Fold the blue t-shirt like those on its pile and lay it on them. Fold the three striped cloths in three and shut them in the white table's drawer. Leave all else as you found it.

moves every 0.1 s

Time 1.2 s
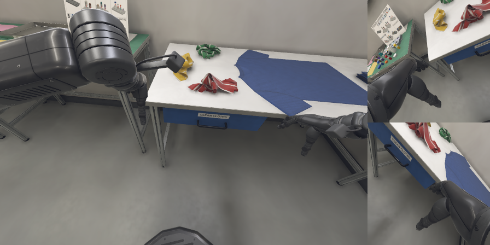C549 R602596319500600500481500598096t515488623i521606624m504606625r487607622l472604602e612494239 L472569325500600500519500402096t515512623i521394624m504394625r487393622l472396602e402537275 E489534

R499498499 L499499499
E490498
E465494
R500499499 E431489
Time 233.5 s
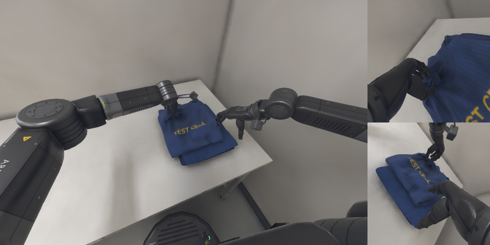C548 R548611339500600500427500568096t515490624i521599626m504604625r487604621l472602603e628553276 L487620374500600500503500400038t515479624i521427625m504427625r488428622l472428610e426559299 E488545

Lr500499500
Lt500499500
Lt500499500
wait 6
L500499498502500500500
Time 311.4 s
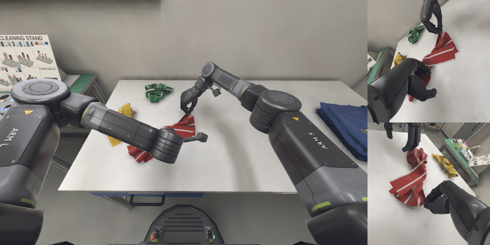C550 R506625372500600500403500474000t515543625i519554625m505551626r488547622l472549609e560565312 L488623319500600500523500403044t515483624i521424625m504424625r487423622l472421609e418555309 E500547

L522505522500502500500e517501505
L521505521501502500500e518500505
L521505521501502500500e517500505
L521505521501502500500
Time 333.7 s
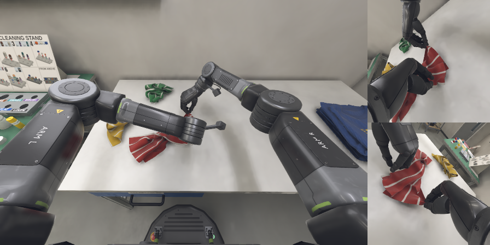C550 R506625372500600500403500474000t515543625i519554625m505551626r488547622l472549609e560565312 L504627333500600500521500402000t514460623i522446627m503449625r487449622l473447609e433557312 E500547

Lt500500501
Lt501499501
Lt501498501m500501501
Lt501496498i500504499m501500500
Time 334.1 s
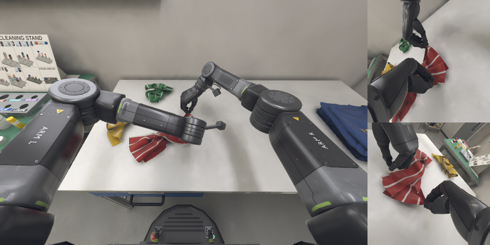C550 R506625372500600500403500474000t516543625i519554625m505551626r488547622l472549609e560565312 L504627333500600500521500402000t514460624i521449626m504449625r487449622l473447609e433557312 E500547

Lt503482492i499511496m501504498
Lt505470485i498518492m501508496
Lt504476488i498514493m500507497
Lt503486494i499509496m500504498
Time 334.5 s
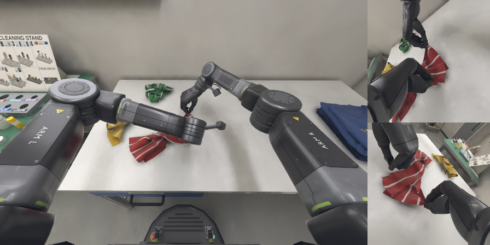C550 R506625372500600500403500474000t516543625i519554625m505551626r488547622l472549609e560565312 L504627333500600500521500402000t512455622i519450625m504449625r487449622l473447609e433557312 E500547

Lt503496498i502505498m500502499
Lt502502500i502502500m500501500
Lt501502500i500501500m499500500
hold
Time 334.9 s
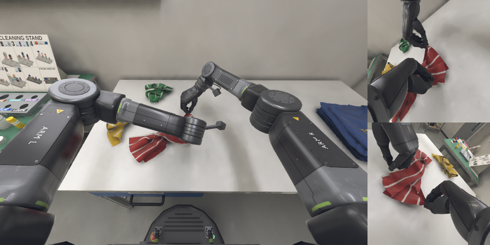C550 R506625372500600500403500474000t516543625i519554625m505551626r488547622l472549609e560565312 L504627333500600500521500402000t513458623i522449626m504449625r487449622l473447609e433557312 E500547

hold
Lm501501500
hold
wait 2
Li500502499
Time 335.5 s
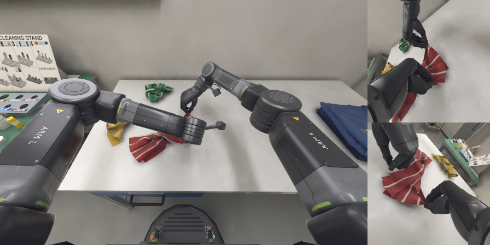C550 R506625372500600500403500474000t516543625i519554625m505551626r488547622l472549609e560565312 L504627333500600500521500402000t513458623i522449626m504449625r487449622l473447609e433557312 E500547

hold
hold
Lt501498500
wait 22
L500500499500499500500
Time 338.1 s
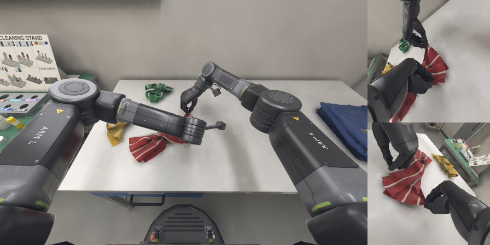C550 R506625372500600500403500474000t516543625i519554625m505551626r488547622l472549609e560565312 L504627333500600500522500402000t513458623i522449625m504449625r487449622l473447609e433557312 E500547

L500501499501498500500t501502500i500499500m500498500r500497500l499497501
L501502499501497500500t501511501i501489501m500492500r500492500l500492501
L501503500501496501500t501520501i501483501m500481500r500481500l499484501
L501503500501495501500t500519501i499480500m500485500r500485500l500486500
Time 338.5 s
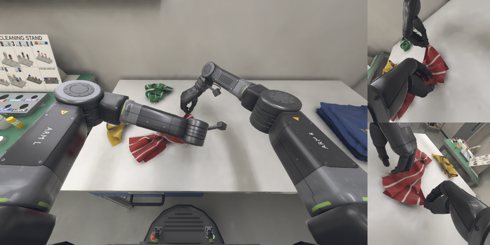C550 R506625372500600500403500474000t516543625i519554625m505551626r488547622l472549609e560565312 L504629333500600501527501404021t514472624i523436626m504436625r487435622l472435610e435559312 E500547

L501503500501495500500t501511500i498487499m500487500l501492499
L501503499501496500500r500494500l501493499
L501503500502496500500r500495500l500494499
L501503500501496500500
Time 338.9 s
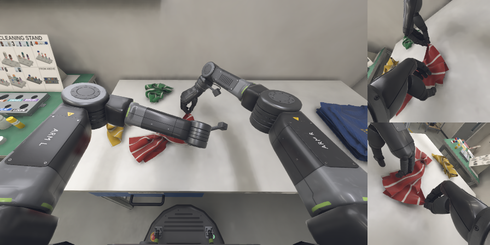C550 R506625372500600500403500474000t516543625i519554625m505551626r488547622l472549609e560565312 L505630333499600503533503406037t515479624i521427625m504427625r487427622l473425609e437561312 E500547

L501502499501497500500
L500500499
hold
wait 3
L500501499
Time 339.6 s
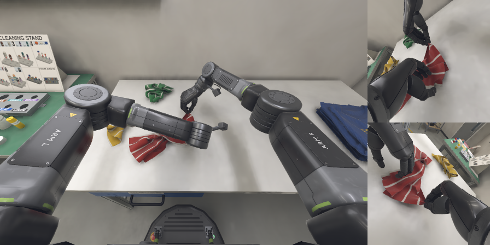C550 R506625372500600500403500474000t516543625i519554625m505551626r488547622l472549609e560565312 L505631333499600504534504406037t515479624i521427625m504427625r487426622l472424609e438561312 E500547

L500502499500499500500
L500504499
L500505500500499500500
L500506500
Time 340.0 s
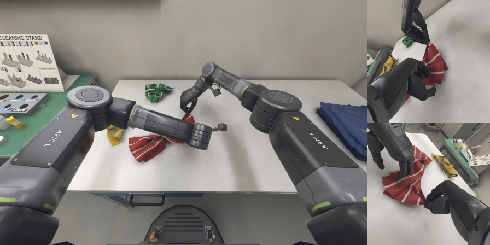C550 R506625372500600500403500474000t516543625i519554625m505551626r488547622l472549609e560565312 L505633333499600504535504406037t515479624i521427625m504427625r487426622l472424609e439563312 E500547

L500505500500499500500
L500505499
L500506499501499500500e505501500
L501506499
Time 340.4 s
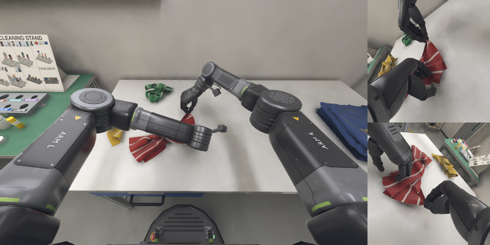C550 R506625372500600500403500474000t516543625i519554625m505551626r488547622l472549609e560565312 L505636334499600504537504407037t515479624i521427625m504427625r487426622l472424609e440564312 E500547

L501505500500499500500
L500504500
L500503499
Lt500500501
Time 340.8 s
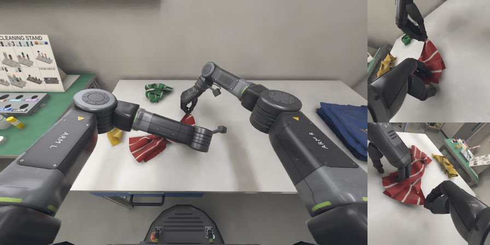C550 R506625372500600500403500474000t516543625i519554625m505551626r488547622l472549609e560565312 L505637334499600504538504407037t515479624i521427625m504427625r487426622l472424609e441565312 E500547

hold
Lt500501501
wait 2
L499502499501500501500t501497500i500502500m500503500r500503500l500504500
Lt500495500i500505500m500505500r500505500l500506500
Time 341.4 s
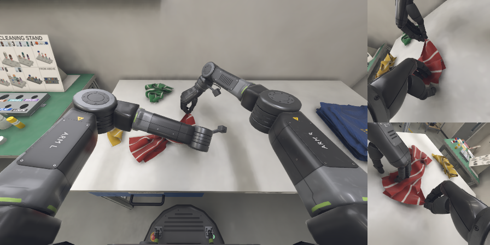C550 R506625372500600500403500474000t516543625i519554625m505551626r488547622l472549609e560565313 L505637334499600504538504407036t515479625i521427625m504428625r487427622l472425609e441565312 E500547

Lm500505500r500505500l500506500
Lt500494500i500505500m500505500r500505500l500505500
Lt501494500i500505500m500505500r500505500l500505500
Lt501493499i500505500m500505500r500505500l500505500
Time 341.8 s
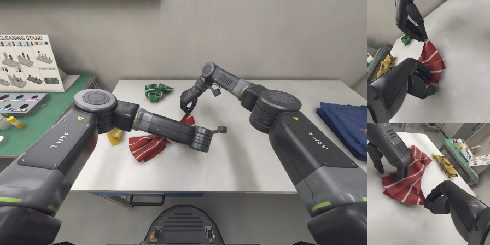C550 R506625372500600500403500474000t516543625i519554625m505551626r488547622l472549609e559565313 L506637334499600504537504407028t514477625i521434625m504435625r487434622l472433609e441565312 E500547

Lt501492499i500505500m500505500r500505500l500505500
Li500505500m500505500r500505500l500505500
Lt500494500i500505500m500505500r500505500l500505500
Li500505500m500505500r500506500l501505500
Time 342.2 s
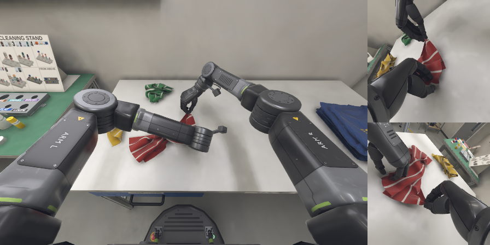C550 R506625372500600500403500474000t516543625i519554625m505551626r488547622l472549609e559565313 L506637334499600504537504407018t515472625i521439625m504440625r487440622l472439609e441565312 E500547

Lt500494500i500505500m500505500r500506500l501505500
Lt500493500i500505500m500505500r500506500l500505500
Lt500492499i500506500m500505500r500506500l500505500
Lt500491499i500506500m500505500r500506500l500505500
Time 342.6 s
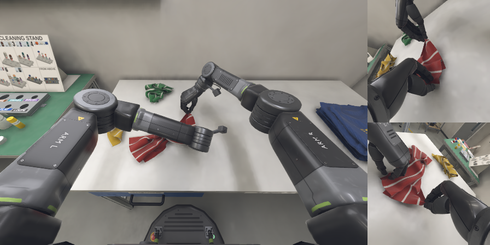C550 R506625372500600500403500474000t516543625i519554625m505551626r488547622l472549609e559565313 L506637334499600504537504407006t515468625i521446626m504447626r487448622l472446609e441565312 E500547

Lt500491499i500506499m500505500r500505500l500505500
Li500505499m500505500
Lt500492499
Lt500494498m500502499
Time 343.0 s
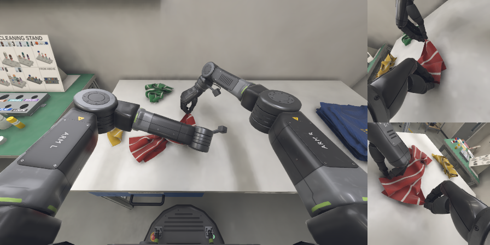C550 R506625372500600500403500474000t516543625i519554625m505551626r488547622l472549609e559565313 L506637334499600504537504407000t515464626i521449626m504452626r487453622l472451609e441565312 E500547

Lt501489497i500506498m500503498
Lt501486496i499508497m501504498
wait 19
L498501499
L498499499
L498496499500501500500
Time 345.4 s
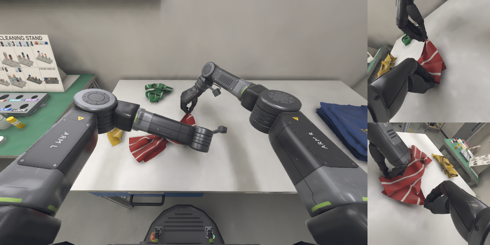C550 R506625372500600500403500474000t516543625i519554625m505551626r488547622l472549609e559565312 L505637334499600504538504407000t515463626i521449626m504452626r487453622l472451609e441565312 E500547

L499493498
L500491498500501500500
L500490498499501500500
L499490498499502500500
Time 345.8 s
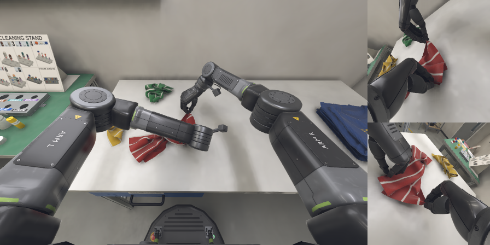C550 R506625372500600500403500474000t516543625i519554625m505551626r488547622l472549609e560565312 L505634333499600503536504407000t514463626i521449626m504452626r487453622l472451609e440563312 E500547

L498490498500502500500
L498488496500503500500
L497484493499505500500
L497483492499505500500
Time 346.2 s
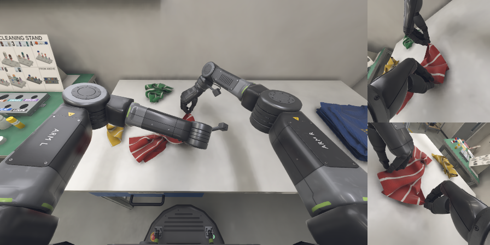C550 R506625372500600500403500474000t516543625i519554625m505551626r488547622l472549609e560565312 L504629332499600503531503405000t514463626i521449626m504452626r487453622l472451609e437560312 E500547

L497483492499505499500e491487500
L497483492498505499500
L497484492498505500500
L498487493499504500500
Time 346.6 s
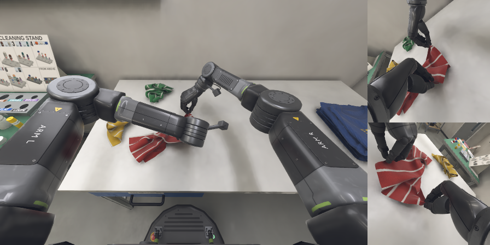C550 R506625372500600500403500474000t516543625i519554625m505551626r488547622l472549609e560565312 L503622329500600501524501403000t514463626i521449626m504452626r487453622l472451609e433555312 E500547

L498490495499503500500
L499494497
L500497498500501500500
hold
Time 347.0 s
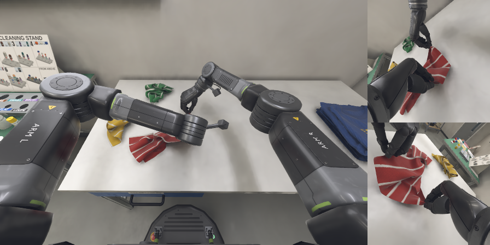C550 R506625372500600500403500474000t516543625i519554625m505551626r488547622l472549609e560565312 L503620328500600500522500402000t514463626i521449626m504452626r487453622l472451609e432554312 E500547

hold
hold
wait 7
R502492498500501500500 L499493499500501500500
R505485497500502500500 L497487499500502500500
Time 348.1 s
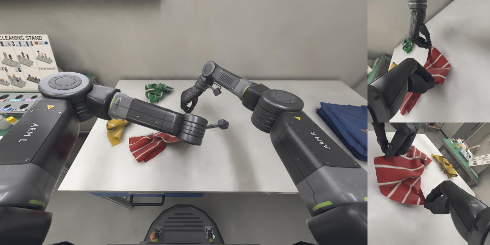C550 R506623371500600500403500475000t516543625i519554625m505551626r488547622l472549609e561565312 L503618327500600500520500402000t514463626i521449626m504452626r487453622l472451609e432553312 E500547

R509476496500504500500e522486500 L495480499501503500500
R512472495500506500500e527483498 L494476498500504500500
R512468494500506500500e526483497 L494473497500505500500
R512468494500506501500e524484497 L494472498500505500500
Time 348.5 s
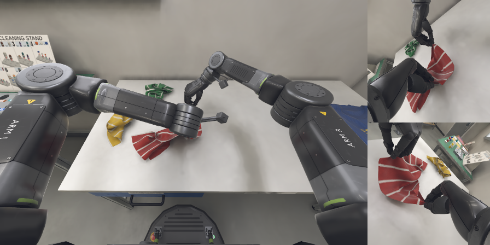C550 R511611370500600500402500483000t516543625i519554625m505551626r488547622l472549609e572558312 L500608327500600500514500401000t514463626i521449626m504452626r487453622l472451609e427547311 E500547

R512469494500506500500 L494473498500505500500
R512468495500506500500 L493472498500505500500e486483495
R512467495500506500500 L493472498500505500500e487482494
R512468495499506500500 L493473498500505500500e488482493
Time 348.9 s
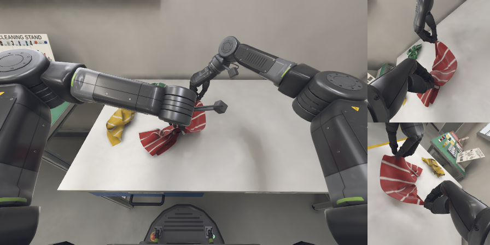C550 R516598368500600501400500492000t516543625i519554625m505551626r488547622l472549609e581551309 L498596327500600500507500400000t514463626i521450626m504452626r487453622l472451609e421540309 E500547

R511468495499506500500 L494472498500505500500e488484493
R512469495500507500500 L494473498500505500500
R513470495500509500500 L495473501500506500500
R513470495500510500500 L496472503500507500500
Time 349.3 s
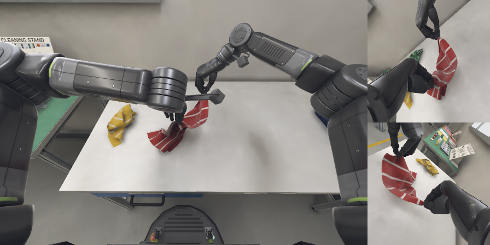C550 R522587367500600500400500504000t516543625i519554625m505551626r488547622l472549609e588545307 L495587328500600500498500400000t514463626i521450626m504452626r487453622l472451609e416536307 E500547

R514469495500511500500 L497470505500508500500m500504498
R514470495500512500500 L497469505500508500500
R514469494500513500500 L497469505500508500500
R514469494500513500500 L497469505500509500500
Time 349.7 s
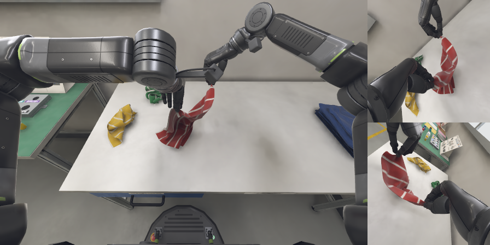C550 R528574365500600500402500522000t516543625i519555625m505551626r488547622l472549609e596539302 L494574330500600500486500401000t514463626i521450626m504452626r487453622l472451609e412531304 E500547

R514470495500512500500 L497470505500509500500
R514470495500512500500e511481487 L497470506500508500500
R514469495500513500500e510481487 L498470505500508500500e494490493
R514469494500513500500e509484488 L497470505500508500500
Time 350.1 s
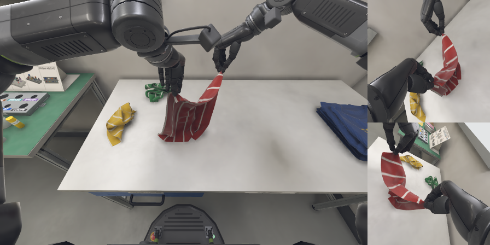C550 R534560363500600500408500540000t516543625i519555625m505551626r488547622l472549609e601530295 L493559332500600500473500404000t514463625i521450626m504452626r487453622l472451609e409526300 E500547

R514468493500513500500 L497469506501509499500
R514473491500513500500 L498473508500509499500
R513477489500514500500 L499476513500509500500
R512479486500515500500 L499479516500509500500
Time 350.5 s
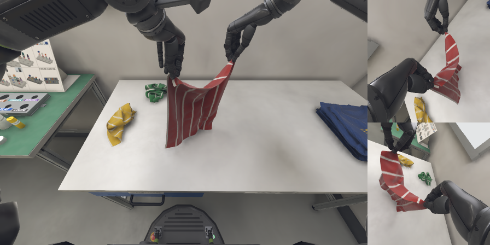C550 R540549359500600500418500558000t517544624i519556625m505551626r488547622l472549609e606525290 L493549337500600500461500408000t514463625i521450626m504452626r487453622l472451609e408523299 E500547

R512480484500515500500 L499481517501509500500
R512480483500515500500 L499481517501509500500
R511481483500515499500e510487481 L499481517500509500500
R510481484500515499500 L499481517500509500500
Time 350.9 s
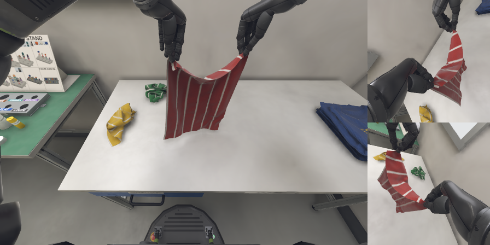C550 R546541353500600500433500575000t517544624i519556625m505551626r488547622l472549609e611520282 L493541345500600500449500414000t514463625i521450626m504452626r487453622l472451609e410523300 E500547

R509484487500513500500 L499485514501507500500
R506488490500509500500 L499489509501505499500
R503493494 L499494504
L499497501500501500500
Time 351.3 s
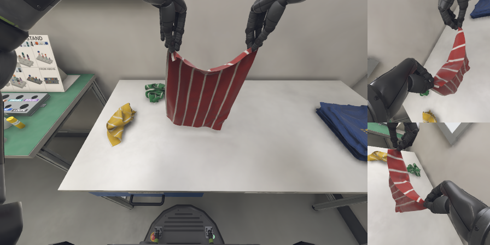C550 R548537349500600500442500582000t517544624i519556625m505551626r488547622l472549609e613517278 L493537349501600500443501418000t514463625i521450626m504452626r487453622l472451609e412523301 E500547

R499499499499500500500
hold
R499499499500500500500
hold
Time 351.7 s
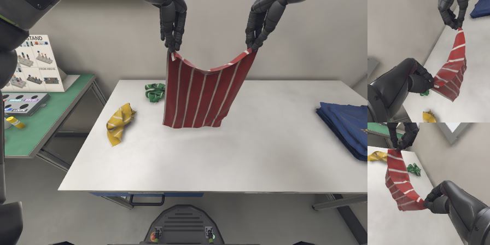C550 R548537349500600500442500582000t517544624i519556625m505551626r488547622l472549609e613517278 L493537349500600500443500418000t514463625i521450626m504452626r487453622l472451609e413522301 E500547

hold
R498499498
R497499498 L498498498
hold
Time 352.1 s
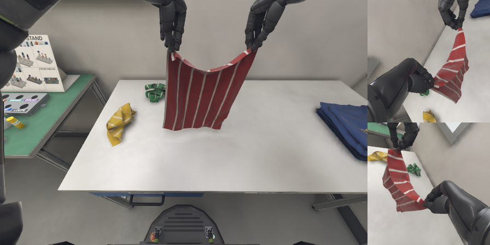C550 R548537349500600500442500582000t517544624i519556625m505551626r488547622l472549609e613517278 L492537349500600500443500418000t514463625i521450626m504452626r487453622l472451609e413522301 E500547

hold
hold
hold
hold
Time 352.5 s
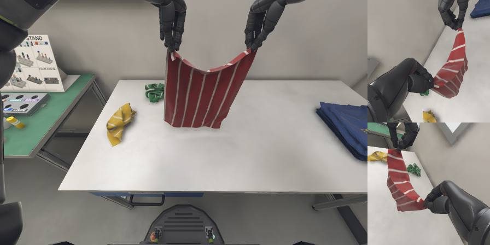C550 R548537349500600500442500582000t517544624i519556625m505551626r488547622l472549609e613517278 L492537349500600500443500418000t514463625i521450626m504452626r487453622l472451609e412522301 E500547

hold
hold
hold
hold
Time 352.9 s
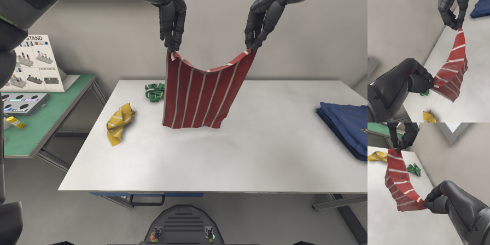C550 R548537349500600500442500582000t517544624i519556625m505551626r488547622l472549609e613517278 L492537349500600500443500418000t514463625i521450626m504452626r487453622l472451609e412522301 E500547

hold
hold
hold
L499499499
